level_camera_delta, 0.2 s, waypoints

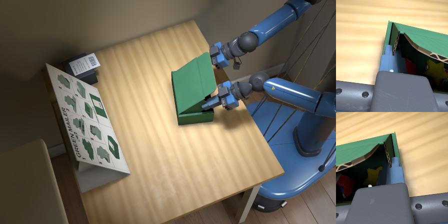R 82 1359 1017, -85 52 -10, -10 2 99, 2. L 104 1357 827, -85 52 -11, -14 -3 99, 2. Base. Camera 1468, -3 86 51, 100 3 0

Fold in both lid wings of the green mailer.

R501502499499500502524 L501504499500500503498 B500500500
